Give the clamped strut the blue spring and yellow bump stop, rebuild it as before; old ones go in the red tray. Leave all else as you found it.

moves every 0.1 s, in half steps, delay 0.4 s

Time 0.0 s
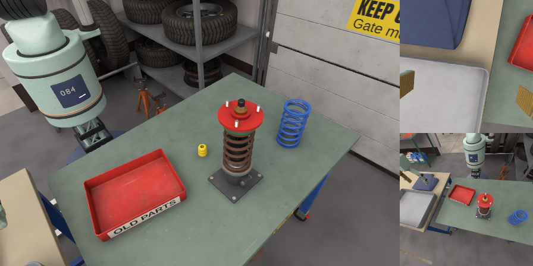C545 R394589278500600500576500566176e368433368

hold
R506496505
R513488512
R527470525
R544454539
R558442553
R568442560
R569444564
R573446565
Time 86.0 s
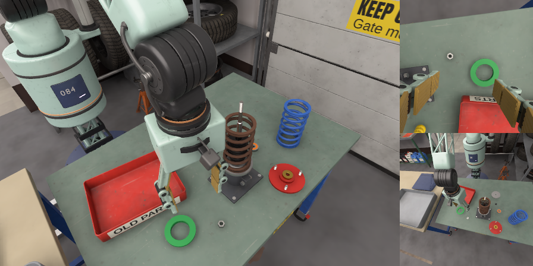C545 R493619325500600499410500457103e431454386

R578446543
R571444548
R558438557
R541436565
R512442570
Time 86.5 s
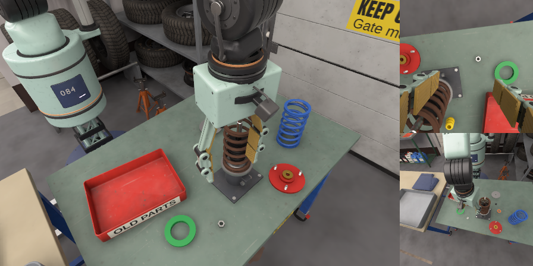C545 R515603335499600500410499457103e439452396

R484456571
R475484562
R476514548
R487552527
R495572511
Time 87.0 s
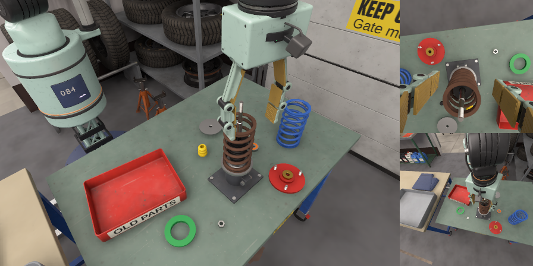C545 R522588353500600499410499457103e439442410

R500574502
R498562502
R498542502
R500526500
R500510500
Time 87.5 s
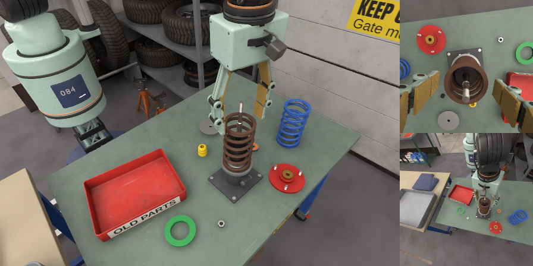C545 R519601360500600500410499456103e441443411

R500502500
hold
R500500500500500500467
hold
hold
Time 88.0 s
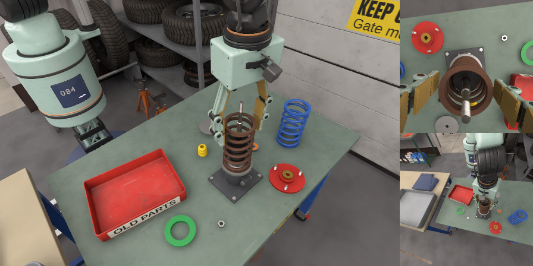C545 R518607360500600500410500457103e443447409

hold
hold
hold
hold
hold
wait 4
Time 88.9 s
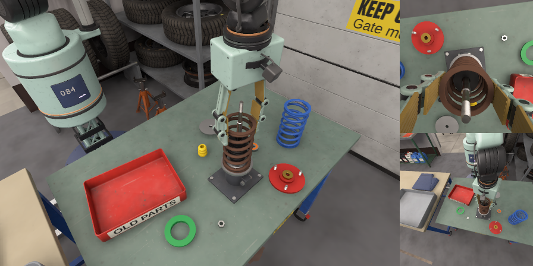C545 R519607360499600500410499457082e443447409

R500486500
R500468500
R500436500
R500412500
R500390500
R502384500
R502386500
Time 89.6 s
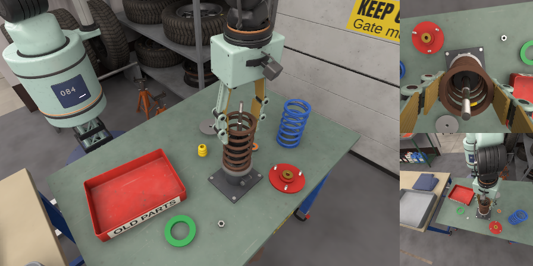C545 R518603360500600500410500457081e441443410

R500390500
R500388498
R500388498
R500388500
R500390500
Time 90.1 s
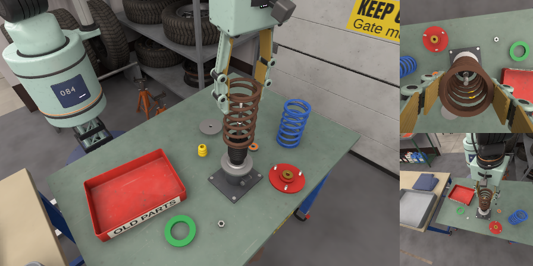C545 R519575360499600500410500456081e432432417

R491404495498502498500
R477424487500504498500
R452454476
R432488464500504500500
R416520460
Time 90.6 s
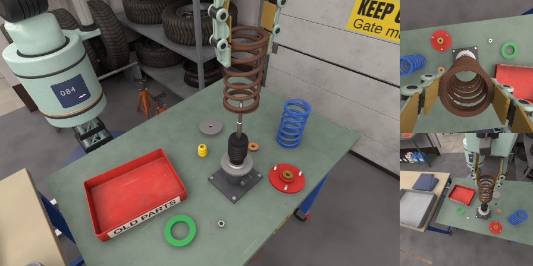C545 R518546360500600500410500457081e424424421

R414536460500504502500
R416548460
R418552462500502504500
R417554468500502504500
R416552474500504502500
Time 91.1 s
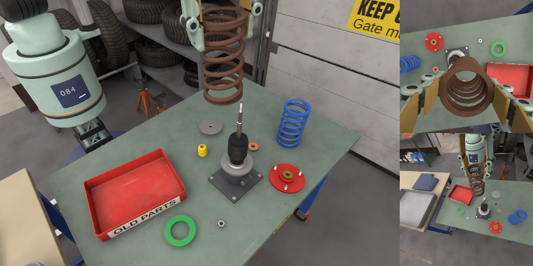C545 R502542352502600500409502459081e411417419

R416554480
R413554486
R412554492502502504500
R412554496502504504500
R411552502
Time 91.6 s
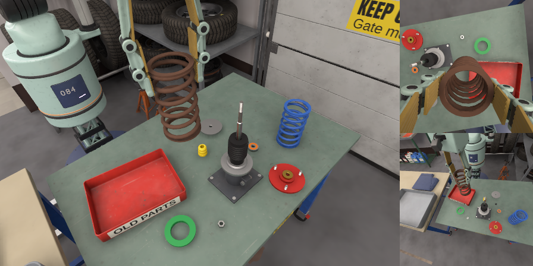C545 R479558343502600500407502462081e402415414

R411552508500502504500
R412554512
R416556515502502504500
R420560515504504504500
R424566514
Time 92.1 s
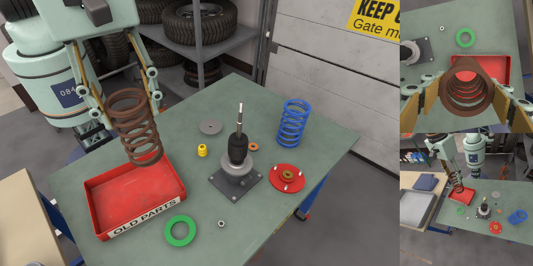C545 R455574341502600499407502464081e394413410

R432574510502502504500
R443578510502504502500
R461574508
R477562503
R492542503
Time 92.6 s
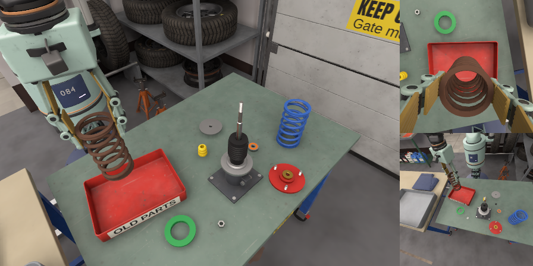C545 R433593345501600499406501466081e390415403

R498524502
R500508502
R500498502500502500500
hold
hold
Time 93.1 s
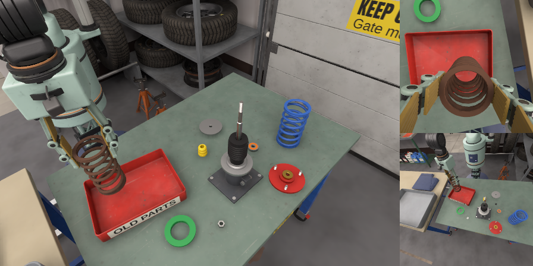C545 R425610346500600500405500468081e394423393

R500508500
R500524500
R500546498
R498560500
R500558500
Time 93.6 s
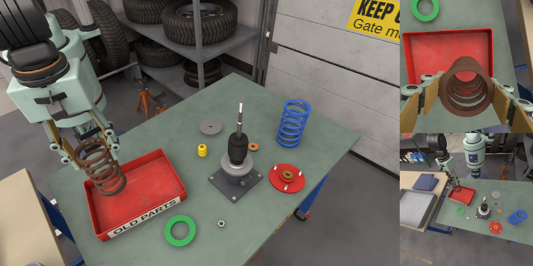C545 R425611346500600500405500469081e394423392

R500544502
R500524502
R500516500500500500521
R500508500
hold
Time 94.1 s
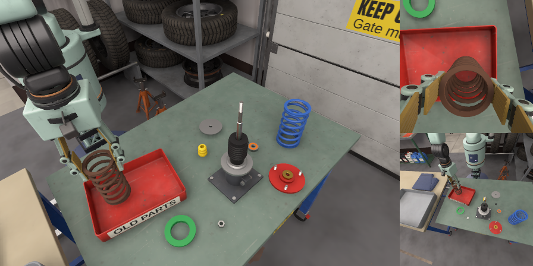C545 R425626346500600500405500469081e400433383

hold
hold
hold
R498486500
R500468500
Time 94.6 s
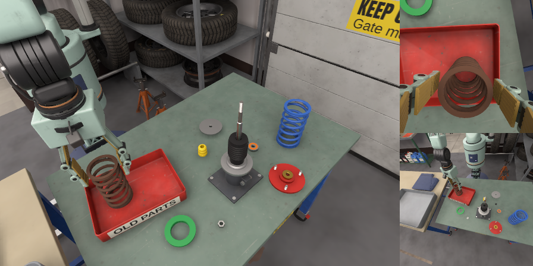C545 R425629346500600500405500469102e401435382

R500440502
R502418500
R509404505
R523402509
R546414517
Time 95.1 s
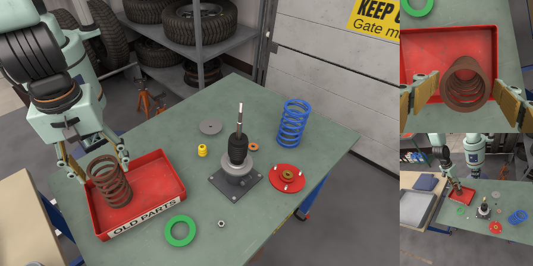C545 R425623346500600500405500469102e398430386

R564426525500500502469
R581446531
R590460536502500500500
R596474537
R598482539
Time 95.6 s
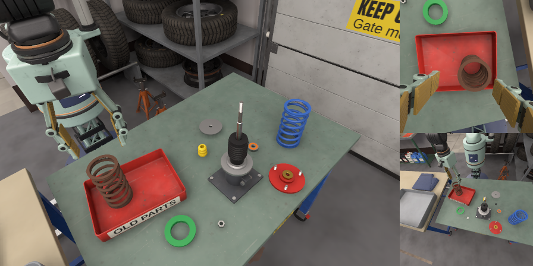C545 R434598349500600499405500469102e394416404

R598490539
R600494542
R602498540
R600500540
R600502538
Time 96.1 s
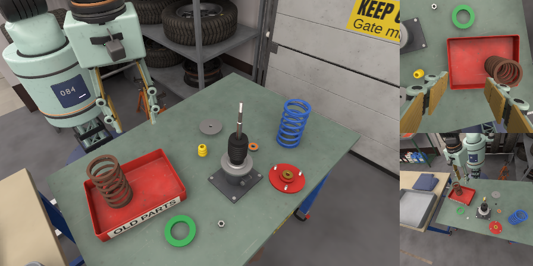C545 R459590360499600499405498469071e405416414

R603502536
R603502530
R604502526
R603502518
R600502503
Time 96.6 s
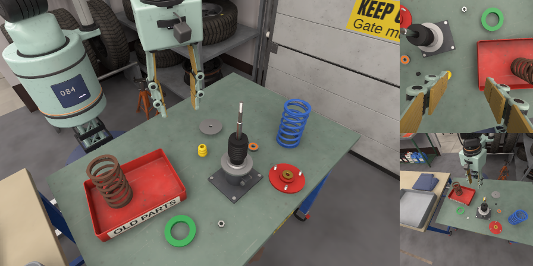C545 R486590370498600499405498469071e420422419

R579502477
R555506456
R537528442
R525554440
R515580455
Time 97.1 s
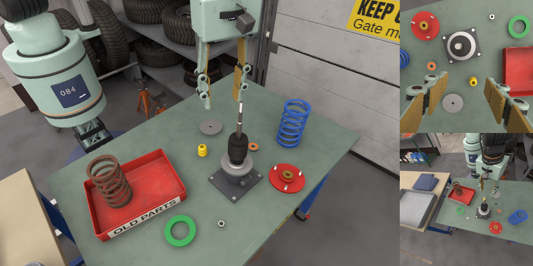C545 R512589372498600500405498469071e434432420

R507592475
R501584490
R500568496
R498544500
R500528502
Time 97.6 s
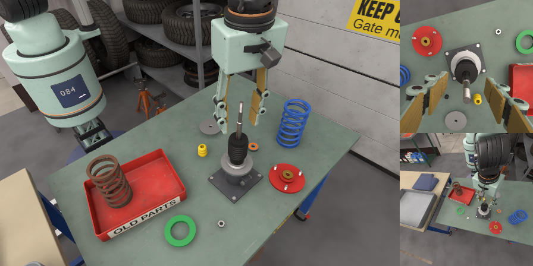C545 R519605360499600501405499469071e443446409

R500512500
hold
R500500500
R500498502500500500476
R500500500
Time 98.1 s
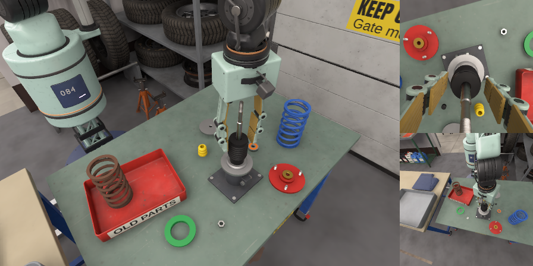C545 R519616360500600500405500469071e446451407

hold
hold
hold
hold
hold
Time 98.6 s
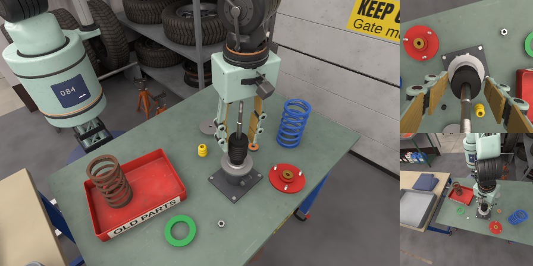C545 R519616360500600500405500469061e446451407

hold
R500484500
R500466500
R500436500
R500414500
R498396500
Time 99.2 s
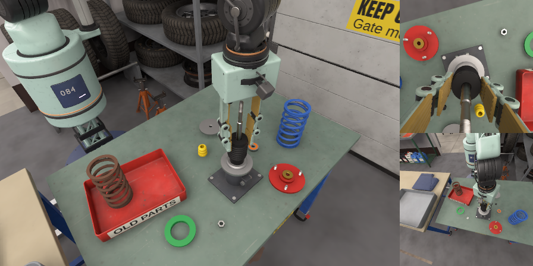C545 R519615360500600500405500469052e446451407

R500390500
R500388500
R500388502
R500390500
R500396498
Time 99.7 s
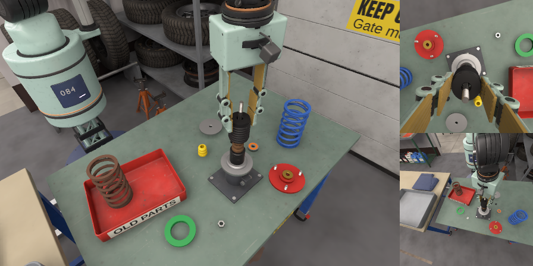C545 R519591359501600499405501469052e437439413

R501410492
R504432484
R508468469
R511502453
R515542437
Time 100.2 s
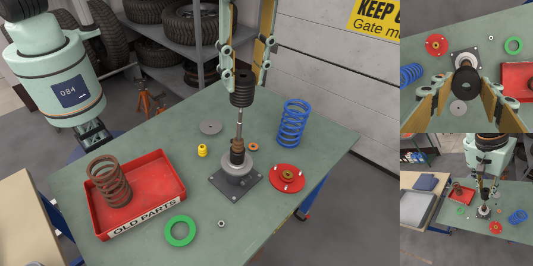C545 R518562359501600500405500469052e428428418

R516568429
R516582431
R513588439
R510594449
R511598457
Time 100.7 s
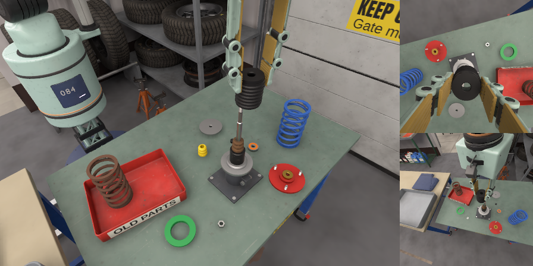C545 R522565346499600501405499469052e433437409

R508600465
R506602468
R505604474
R504606480
R504608486
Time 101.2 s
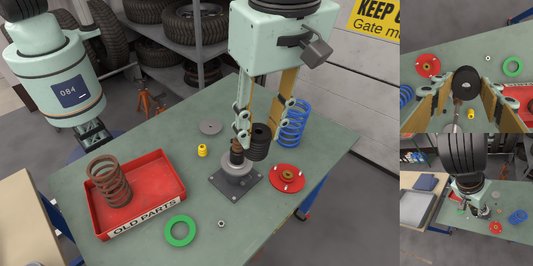C545 R525590333499600501405499469052e442454397

R503608488
R501606490
R501606494
R500600496
R500592498
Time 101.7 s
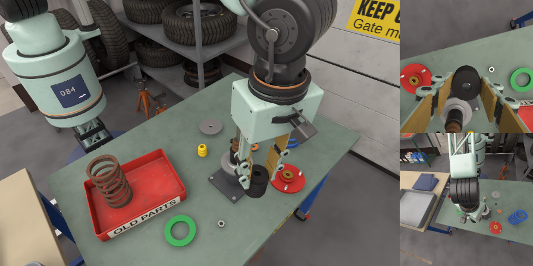C545 R526618328499600501405499469052e449470389

R500572500
R500552500
R500532502
R500520500498500498519
R500508500
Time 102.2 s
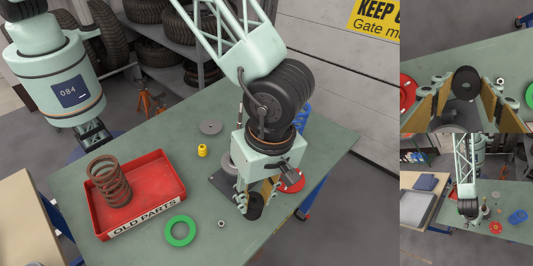C545 R526643326499600501405500469052e454485384

R500502500500500500500
hold
hold
hold
hold
